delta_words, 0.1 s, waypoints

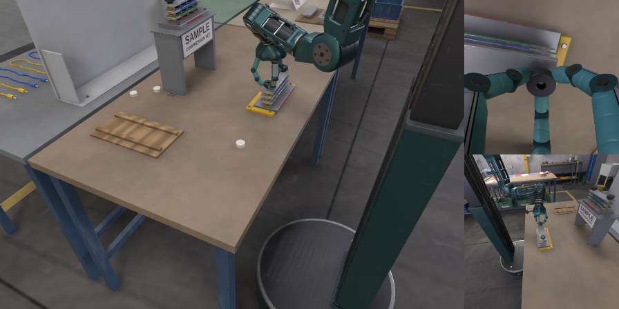R 117 538 1008, 0 100 0, -72 0 -69, 28, tips 0 -23 152, 19 11 152, -19 11 151. Base. Camera 1442, -1 65 76, 100 2 0

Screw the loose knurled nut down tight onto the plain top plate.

R away 1 cw 17 close 15t500510496i489493495m510493495 B500500500
